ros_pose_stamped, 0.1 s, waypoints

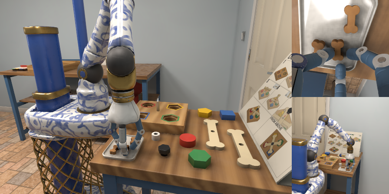R 331 -283 25, 0 0 -100, 96 -29 0, 23, tips 0 -19 147, 16 10 146, -17 10 147. Base. Camera 524 -727 336, -26 91 -31, 96 27 -2
pose: {position: {x: 0.3310, y: -0.2832, z: 0.0253}, orientation: {x: -0.802, y: -0.597, z: 0.001, w: 0.001}}
gripper: {position: 0.0226}
thumb: {thumb_x: 0.0000, thumb_y: -0.0193, thumb_z: 0.1467}
index: {index_x: 0.0165, index_y: 0.0099, index_z: 0.1463}
middle: {middle_x: -0.0165, middle_y: 0.0100, middle_z: 0.1470}
base: {forward: 0.0000, left: 0.0000, turn_left: 0.000}

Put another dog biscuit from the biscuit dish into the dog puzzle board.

pose: {position: {x: 0.3340, y: -0.2823, z: 0.0251}, orientation: {x: -0.805, y: -0.593, z: 0.000, w: 0.003}}
gripper: {position: 0.0232}
index: {index_x: 0.0172, index_y: 0.0092, index_z: 0.1463}
middle: {middle_x: -0.0163, middle_y: 0.0099, middle_z: 0.1462}
base: {forward: 0.0000, left: -0.0001, turn_left: 0.000}
